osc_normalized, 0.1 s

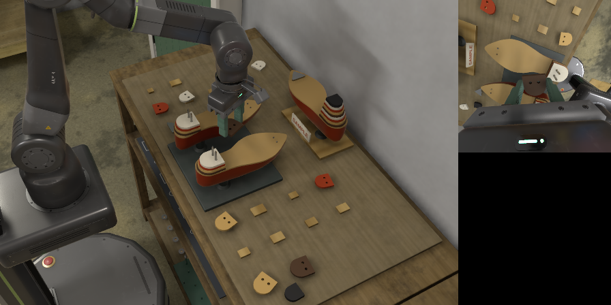R 480 -168 1064, 0 -1 -100, -91 -42 0, 46. Base. Camera 106 -909 1919, 29 59 -76, 90 -44 0

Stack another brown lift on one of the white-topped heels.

[-0.053, 0.108, 0.009, -0.006, -0.002, 0.249, 0.36, 0.000, 0.000, 0.000]
